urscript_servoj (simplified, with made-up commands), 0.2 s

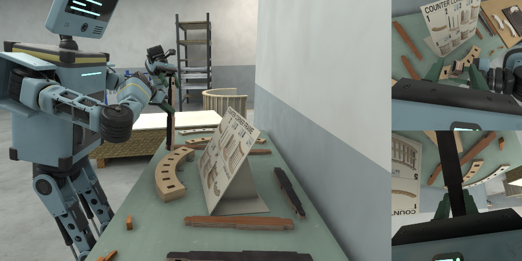R joints 79 13 -72 118 -141 82 -135, 418 96 241, 53 50 -68, -74 67 -8, 29. L joints 73 40 -34 128 -105 89 33, 430 116 358, 46 -57 -68, -67 -72 15, 56. Torso joints 504. Base. Camera 643 -1041 471, -9 96 -27, 100 9 -2
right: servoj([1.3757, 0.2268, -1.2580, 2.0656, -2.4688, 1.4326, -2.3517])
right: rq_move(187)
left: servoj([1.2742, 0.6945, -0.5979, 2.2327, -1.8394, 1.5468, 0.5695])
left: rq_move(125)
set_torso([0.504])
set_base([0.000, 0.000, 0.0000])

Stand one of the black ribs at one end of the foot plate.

right: rq_move(253)
left: servoj([1.2688, 0.6894, -0.6061, 2.2290, -1.8526, 1.5402, 0.5667])
